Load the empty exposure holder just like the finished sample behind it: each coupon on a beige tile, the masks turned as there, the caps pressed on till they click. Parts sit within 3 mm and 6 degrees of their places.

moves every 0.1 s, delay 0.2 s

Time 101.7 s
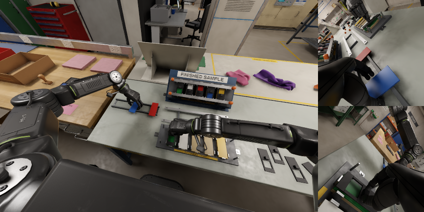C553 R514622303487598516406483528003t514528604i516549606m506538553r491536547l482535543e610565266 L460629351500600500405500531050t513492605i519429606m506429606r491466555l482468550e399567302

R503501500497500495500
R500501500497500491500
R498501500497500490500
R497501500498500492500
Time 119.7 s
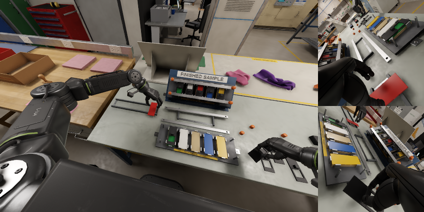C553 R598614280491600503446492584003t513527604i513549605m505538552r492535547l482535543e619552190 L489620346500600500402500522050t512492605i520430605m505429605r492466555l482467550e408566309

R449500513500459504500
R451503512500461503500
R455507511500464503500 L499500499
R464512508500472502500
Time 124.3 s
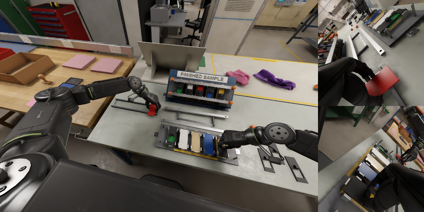C553 R571623287500600500403500524012t513521604i512556605m505537555r492534549l482534545e626550224 L487629346500600501402500520035t513486605i520438605m505437605r492466553l482467548e408570308

R509486498500509500500m500498504r500499503l500500503 L501490499r500500498l500500498
R517488496500516500500m500499504r500500502 L504482497r500500498l500500498
R528492493500526500500m500499503r500500502 L519475493500500498500t501490498i500506499m500505499r500500498
R536494491500533500500m500500502l500500501 L537473487500500497500t499509503i501496501m500496502r500500504l500500504e515491511
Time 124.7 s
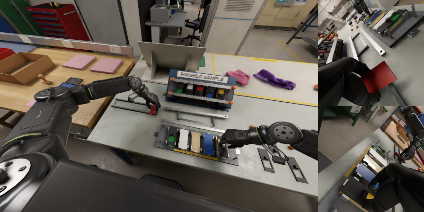C553 R574620287500600500405500531013t513521604i513558605m505536559r492533554l482533549e626550219 L488627345500600501402500520015t513472602i519445604m505445604r492466551l482467546e408569308

R541496491500537499500 L554477479499500496500t499511503
R531498493500528499500m500501501l500500501 L545485481
R518499496500517500500 L528492487m500498500
Rm500501501 Lr500500501
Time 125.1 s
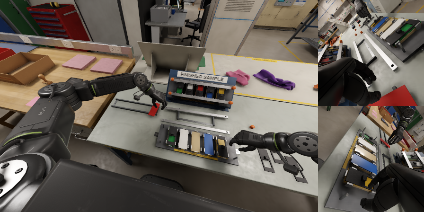C553 R585618285500600500422500562013t513521604i513558605m506536561r492534555l482533550e624552204 L501620341503600500402503520025t513479605i520441605m505441605r492467555l482467550e414567312

hold
hold
L492498502500502500500
L484496505500505501500t500506500i500494500m500494500
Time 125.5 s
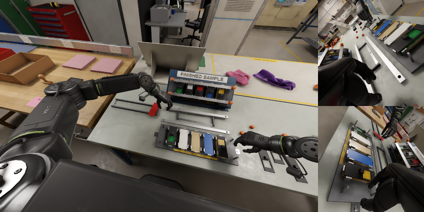C553 R587618284500600500426500567013t513521604i513558605m506536562r492534555l482533550e624552202 L504619340504600500402504520027t512481605i520441605m505441605r492467555l482467550e415567312

L471497510500509502500t500511500i500489500m500489500
L463499513501513502500
L463504513501512502500
L470507510500510502500
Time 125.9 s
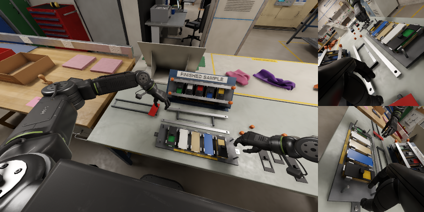C553 R587618284500600500426500567014t513521604i513558605m506536562r492534555l482533550e623552202 L497618342502600500404502527045t512489605i520432605m505431605r492467555l482467550e413567312

L481506506
L491504502500503501500
hold
hold
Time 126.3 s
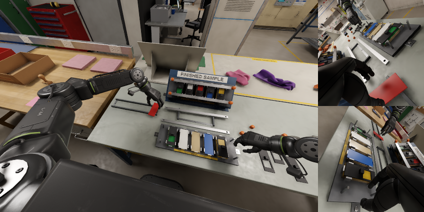C553 R587618284500600500426500567014t513521604i513558605m506536562r492534555l482533550e624552202 L490620345501600500407501536049t512491605i520430605m505430605r492467555l482467550e411567310

hold
L499506499
L499513498
L499519498
L499521498
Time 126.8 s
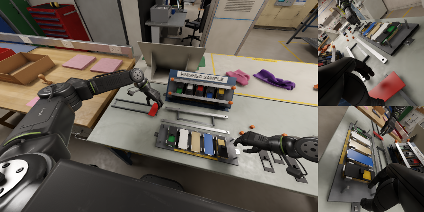C553 R587618284500600500426500567014t513521604i513558605m506536562r492534555l482533550e624552202 L490622345500600500407500536049t512491605i520430605m505430605r492467555l482467550e412568310

L499518498
L499514499
Le502500501
hold
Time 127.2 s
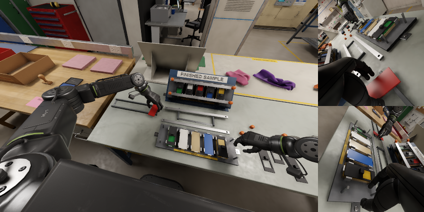C553 R587618284500600500426500567014t513521604i513558605m506536562r492534555l482533550e623552202 L489628345500600500407500536049t512491605i520430605m505430605r492467555l482467550e412571310

hold
hold
hold
R504499498500505500500 Lt500496500i500503500m500503500
